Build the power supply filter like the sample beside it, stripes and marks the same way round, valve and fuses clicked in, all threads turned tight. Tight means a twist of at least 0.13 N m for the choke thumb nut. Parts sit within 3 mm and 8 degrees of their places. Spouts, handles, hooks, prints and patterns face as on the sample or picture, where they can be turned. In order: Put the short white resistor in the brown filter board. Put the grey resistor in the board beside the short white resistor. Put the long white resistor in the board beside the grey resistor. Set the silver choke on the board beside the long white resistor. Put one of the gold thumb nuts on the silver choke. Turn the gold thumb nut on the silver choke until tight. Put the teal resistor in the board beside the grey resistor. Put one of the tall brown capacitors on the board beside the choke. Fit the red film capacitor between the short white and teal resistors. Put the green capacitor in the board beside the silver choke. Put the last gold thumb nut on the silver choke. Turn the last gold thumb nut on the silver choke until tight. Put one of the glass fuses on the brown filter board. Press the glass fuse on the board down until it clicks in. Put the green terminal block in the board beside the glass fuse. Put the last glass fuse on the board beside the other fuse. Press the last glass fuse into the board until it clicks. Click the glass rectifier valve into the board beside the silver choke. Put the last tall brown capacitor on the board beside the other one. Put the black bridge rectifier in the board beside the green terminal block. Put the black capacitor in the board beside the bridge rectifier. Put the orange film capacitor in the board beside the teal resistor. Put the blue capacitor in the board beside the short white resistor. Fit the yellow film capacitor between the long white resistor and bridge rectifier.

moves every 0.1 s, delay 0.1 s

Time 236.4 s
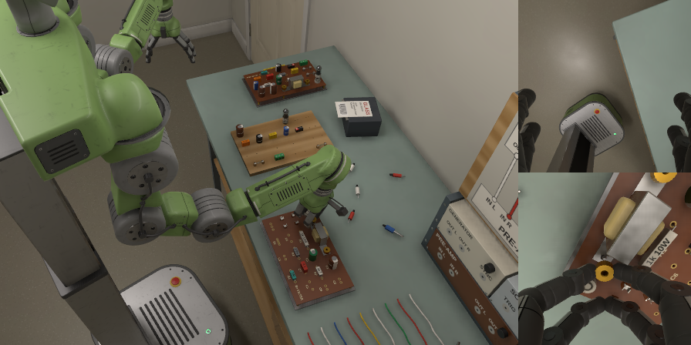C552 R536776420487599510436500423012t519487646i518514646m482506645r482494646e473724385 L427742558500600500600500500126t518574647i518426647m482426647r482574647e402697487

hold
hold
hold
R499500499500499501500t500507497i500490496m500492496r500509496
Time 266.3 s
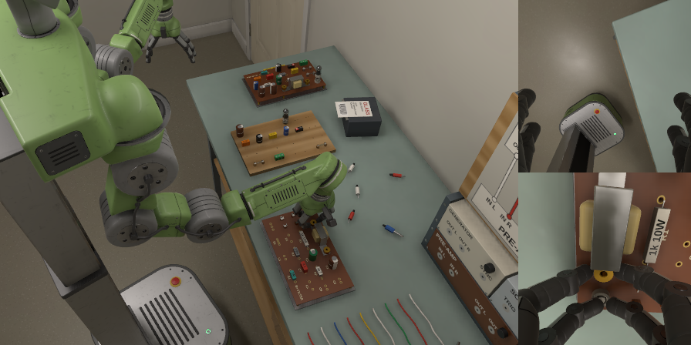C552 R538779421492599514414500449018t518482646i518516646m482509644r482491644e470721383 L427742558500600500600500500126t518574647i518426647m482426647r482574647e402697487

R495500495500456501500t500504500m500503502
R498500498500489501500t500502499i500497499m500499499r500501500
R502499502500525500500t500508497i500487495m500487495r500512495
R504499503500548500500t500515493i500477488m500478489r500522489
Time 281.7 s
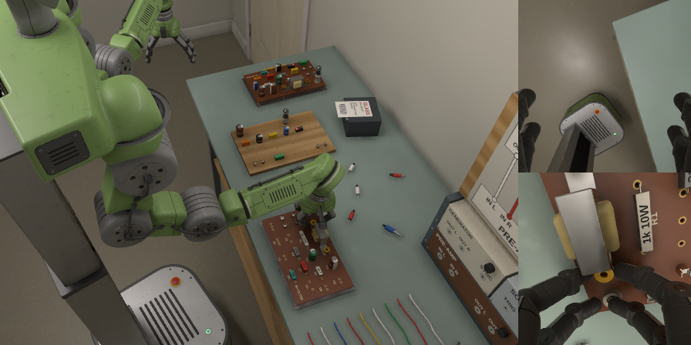C552 R539779421496599516403500477019t518482646i518517646m482511645r482489645e469719383 L427742558500600500600500500126t518574647i518426647m482426647r482574647e402697487

R494499495500446500500t500505500i500496500r500500502
R495500495500456500500t500505500i500496500
R498499498500489500500t500501499i500498499m500499499
R501499502500525500500t500508496i500486495m500488495r500511495
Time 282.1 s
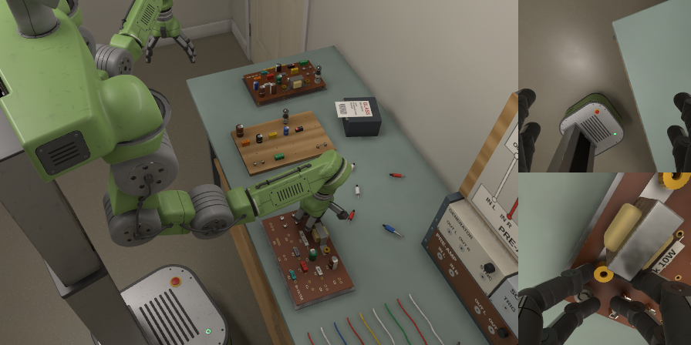C552 R536779420486599509444500417015t518485647i518516647m482512647r482488646e473720385 L427742558500600500600500500126t518574647i518426647m482426647r482574647e402697487

R504500503500548500500t500516492i500476489m500479489r500521489
R505500503501556500500t500518492i500475487m500479489r500522488
R506499502501558499500t500519491i500474486m500480489r500520489
R507499501500557499500t501514494i500480491m500485492r500515492
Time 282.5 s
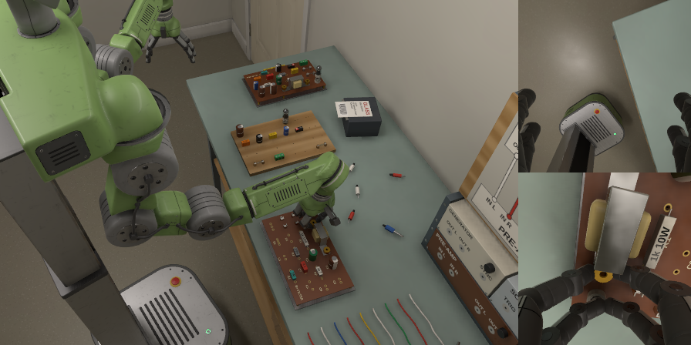C552 R538779421492599515410500457011t518486646i518513646m482505643r482494643e470719383 L427742558500600500600500500126t518574647i518426647m482426647r482574647e402697487

R507499499500554500500t501505498i500493498m500495498r500505498
R506499498500544500500t500499500i500501500m500501500r500499500
R501499499500511500500t500499500i500501500m500501500r500499500
R497499501500476500500t500498500i500501500m500502500r500498500
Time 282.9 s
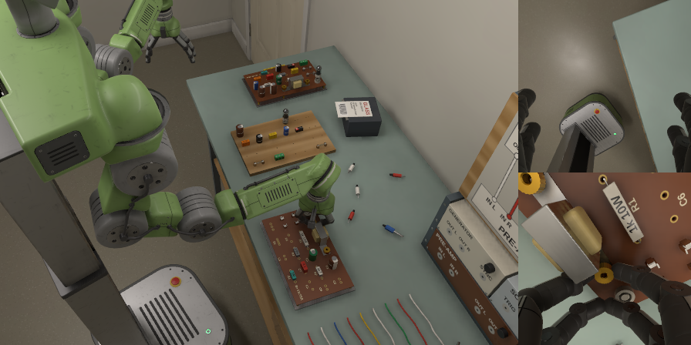C552 R541779421505599516404500528014t518485646i518515646m482506644r482493644e466718382 L427742558500600500600500500126t518574647i518426647m482426647r482574647e402697487

R494500499500453500500t500498500i500501500m500502500r500498500
R492500498500444500500m500502500r500498500
R491500497500441500500i500501499
R493499496500442500500t501502500i500498500m500503503r500497503
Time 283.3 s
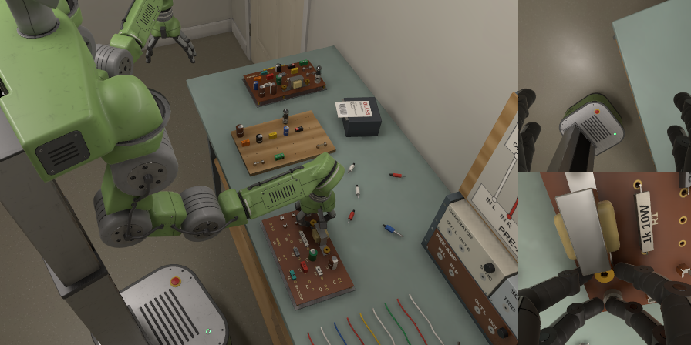C552 R539779421496599516403500477018t518482646i518516646m482508644r482491644e469719383 L427742558500600500600500500126t518574647i518426647m482426647r482574647e402697487

R494499495500446500500t501504501i500496501m500503503
R496499495500456501500t501504500
R498499498500489500500t500501500i500499500
R501500502500525500500t500507497i500488495m500489496r500511496
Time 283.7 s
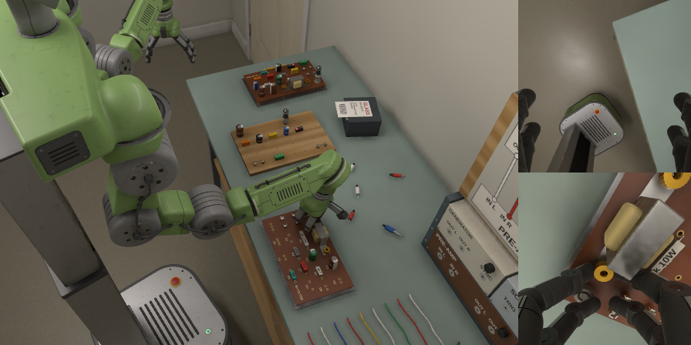C552 R536779420486599509444500417015t519485647i518515648m482512647r482488647e473719385 L427742558500600500600500500126t518574647i518426647m482426647r482574647e402697487

R504500503500548500500t500514493i500479489m500480490r500521490
R506499503500556500500t500518492i500474487m500477487r500524487e491501496
R506499502500558500500t500515493i500479490m500485491r500515491
R507499501501558499500t500509496i500487495m500491496r500508496
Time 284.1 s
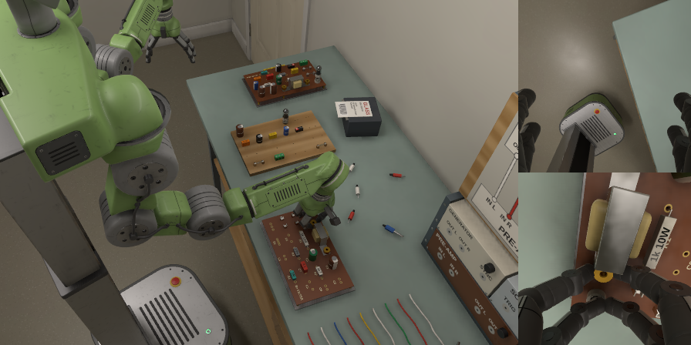C552 R538779421493599514410500456012t518485646i518513646m482505644r482495644e471719383 L427742558500600500600500500126t518574647i518426647m482426647r482574647e402697487

R506499500501555499500t500502499i500496499m500497499r500503499
R505499499500544500500t500499500i500501500m500501500r500500501
R500499500500506500500t500498500i500501500m500501500r500499500
R495500500500465500500t500498500i500501500m500502500r500499500
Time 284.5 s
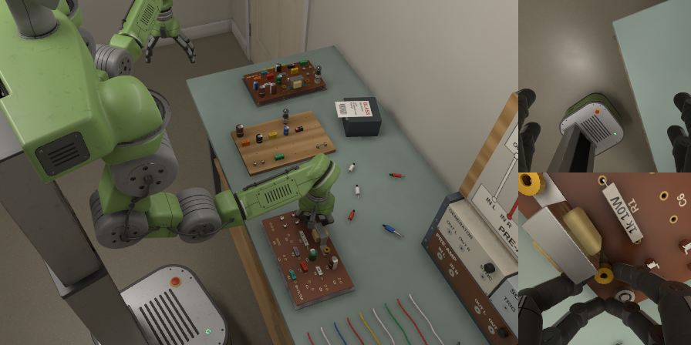C552 R541779421505599516404500528015t518484646i518515647m482506644r482493645e466719382 L427742558500600500600500500126t518574647i518426647m482426647r482574647e402697487

R493500499500443500500t500498500i500502500m500502500r500498500
R492500498500439500500t500497500i500503500m500503500r500497500
R492499496500438500500t500499500m500507501r500493500
R493499495500442500500m500507501r500492501
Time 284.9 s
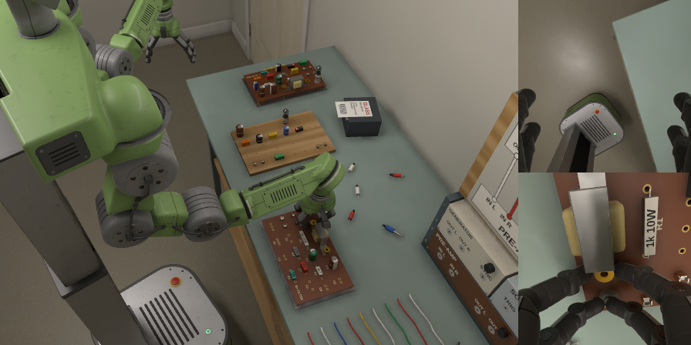C552 R538779421495599515406500466020t518481646i518517647m482509644r482491645e470720383 L427742558500600500600500500126t518574647i518426647m482426647r482574647e402697487

R495499496500463500500t501501500m500507501r500493501
R498499498500485500500t501500500m500505501r500495501
Rr500497501
Rm500502501
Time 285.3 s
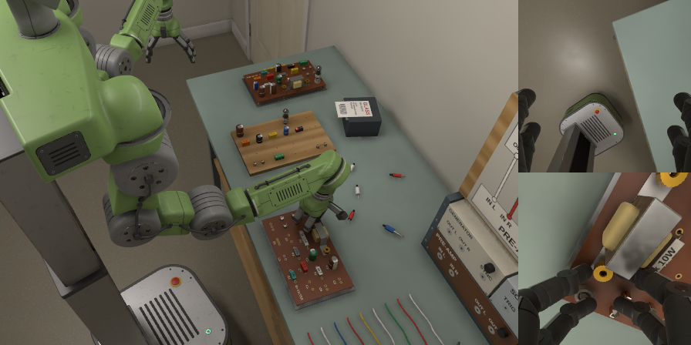C552 R536779420487599510438500422021t518481646i518518647m482517646r482483646e473720384 L427742558500600500600500500126t518574647i518426647m482426647r482574647e402697487

R499500499t500503500i500497500m500499501r500502501
R499500500t500505500i500495500m500497501r500504500
Ri500495500m500496500r500505500
R500499500500499500500t500505500i500495500m500495500r500505500
R500499500t500504499i500493498m500495498r500506498
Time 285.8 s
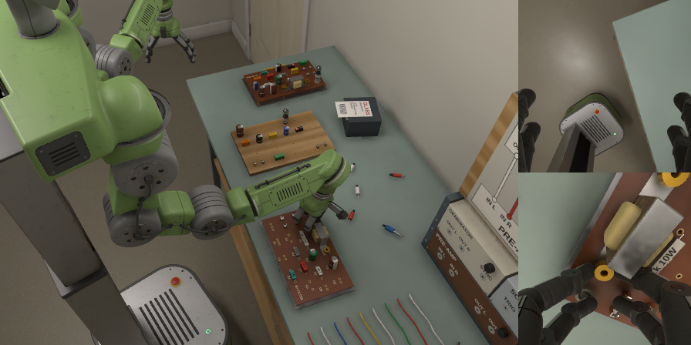C552 R536779420487599510438500422015t519485647i518515647m482515647r482485647e473720385 L427742558500600500600500500126t518574647i518426647m482426647r482574647e402697487

Rt500511495i500482492m500485493r500515493
Rt500517491i500472485m500477487r500523487
R499499500501502500500t500518490i500470483m500479488r500521488
R500499500501510500500t500519491i500469484m500480490r500520490
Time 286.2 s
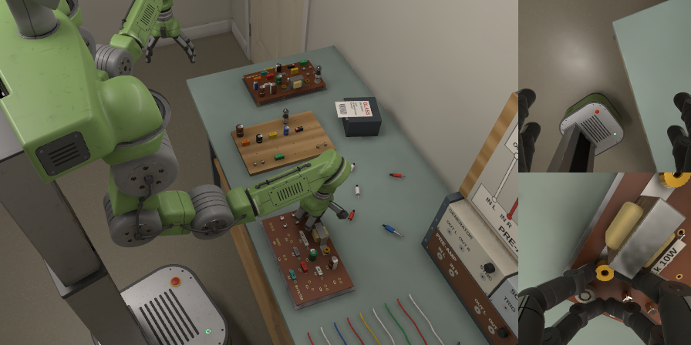C552 R536779420487599510438500421011t519487646i518514647m482506643r482494643e473720385 L427742558500600500600500500126t518574647i518426647m482426647r482574647e402697487

R501499501500519500500i500470484r500520490
R502499502500524500500
R502499502500524500500r500520489
R501499501500516500500
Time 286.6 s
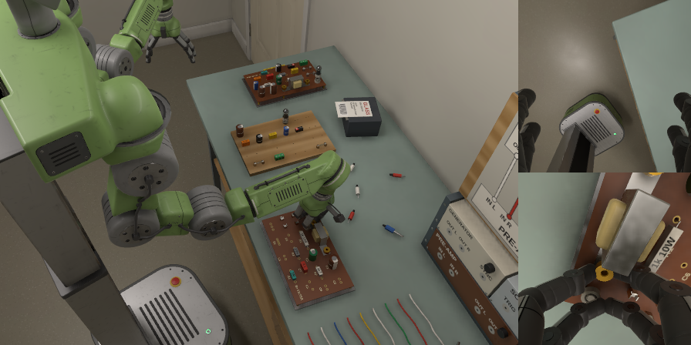C552 R537779421489599513423500437011t518487646i518514646m482505643r482495644e472720384 L427742558500600500600500500126t518574647i518426647m482426647r482574647e402697487

hold
hold
hold
R501499500500509500500
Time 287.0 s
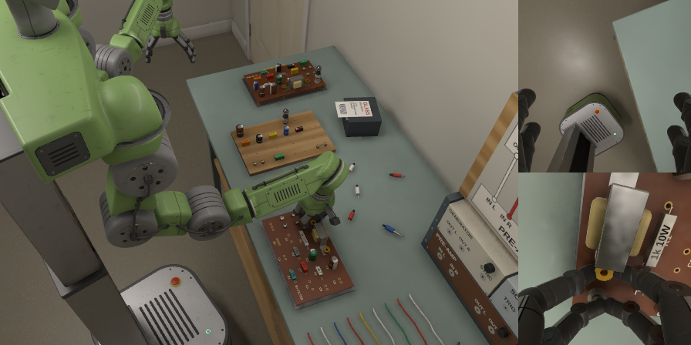C552 R537779421491599514415500448011t518487646i518514646m482505643r482495644e471720384 L427742558500600500600500500126t518574647i518426647m482426647r482574647e402697487

R502499500500517500500
R502499499500514499500
R501499498500506499500
R501499497
